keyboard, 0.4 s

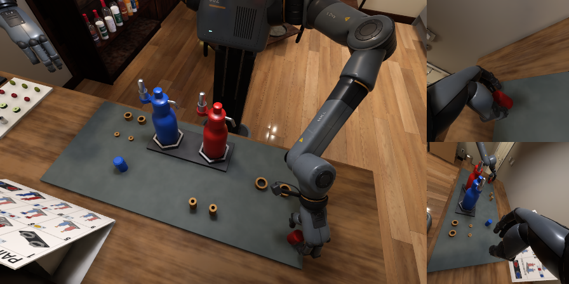R -447 397 527, 0 100 -1, 68 -1 -73, 30, tips 17 24 124, 26 70 124, 6 70 125, -13 40 67. L 264 640 112, 0 100 0, -25 0 97, 45, tips 17 -16 123, 26 -77 125, 6 -78 125, -13 -40 67. Base. Camera 704, 3 83 55, 100 -4 0

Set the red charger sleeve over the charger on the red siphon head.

L> s1 x11 thumb 0 -6 1 index 0 5 0 middle 0 5 0
